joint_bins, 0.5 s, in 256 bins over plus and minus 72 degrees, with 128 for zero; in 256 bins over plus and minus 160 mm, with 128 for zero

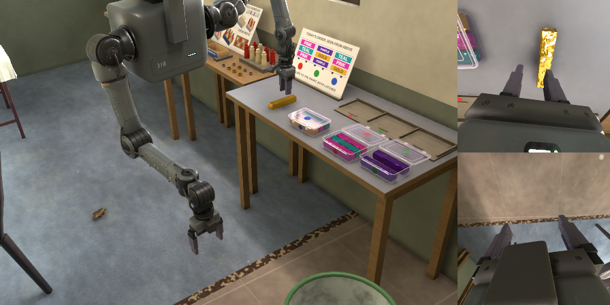R joints 8 -1 -6 79 8 -87 -2, 474 -209 752, 0 0 -100, 0 -100 0, 94. L joints 22 118 -105 113 -9 3 159, 18 615 894, 0 0 -100, -97 24 0, 41. Torso joints 498. Base. Camera 1472 -824 1857, -68 50 -54, 63 78 -6

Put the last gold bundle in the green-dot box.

128 128 128 128 128 128 128 255 128 128 128 128 128 128 128 112 128 128 128 130
